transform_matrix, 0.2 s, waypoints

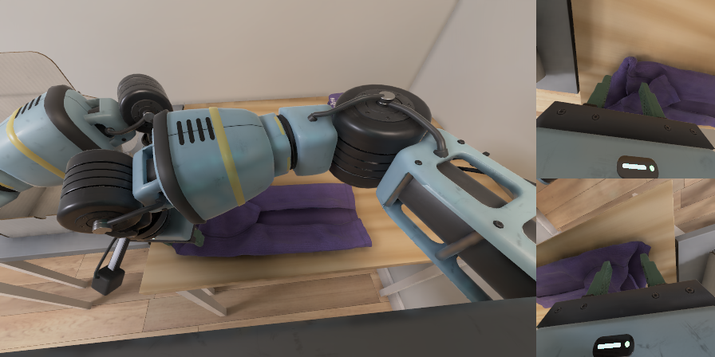R 375 143 64, 13 -8 -99, 14 99 -6, 51. L 495 143 68, -6 -6 -100, 1 -100 6, 50. Base. Head -5 52. Camera 204 -7 459, 61 -5 -79, -9 -100 0
right matrix: -0.982 0.136 0.130 0.375 0.127 0.989 -0.076 0.143 -0.139 -0.058 -0.989 0.064; gripper: 0.051
left matrix: 0.998 0.010 -0.065 0.495 0.006 -0.998 -0.063 0.143 -0.065 0.062 -0.996 0.068; gripper: 0.050
base: 0.000 0.000 0.000
head: -0.088 0.907

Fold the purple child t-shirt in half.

right matrix: -0.987 0.080 0.142 0.375 0.071 0.995 -0.072 0.152 -0.147 -0.061 -0.987 0.062
left matrix: 0.998 0.010 -0.064 0.495 0.006 -0.998 -0.063 0.143 -0.065 0.062 -0.996 0.066
